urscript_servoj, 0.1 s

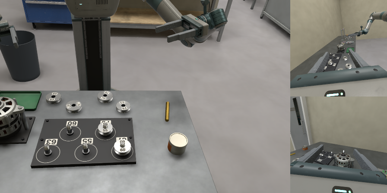R joints 12 101 -53 142 -55 -49 -42, 515 -404 257, 98 21 -7, 20 -97 -11, 128. L joints 33 40 -2 103 -64 79 -46, 590 223 321, 17 -98 -15, -99 -16 -3, 86. Torso joints 697. Camera 1419 -129 718, -73 27 -63, 28 96 8
servoj([0.2124, 1.7616, -0.9269, 2.4859, -0.9544, -0.8502, -0.7404]) # right
rq_move(0) # right
servoj([0.5811, 0.6902, -0.0321, 1.7995, -1.1236, 1.3797, -0.8104]) # left
rq_move(84) # left
set_torso([0.697])

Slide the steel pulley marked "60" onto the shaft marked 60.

servoj([0.2126, 1.7617, -0.9270, 2.4858, -0.9553, -0.8497, -0.7395]) # right
servoj([0.6777, 0.6728, -0.1962, 1.7843, -1.3278, 1.3142, -0.6589]) # left
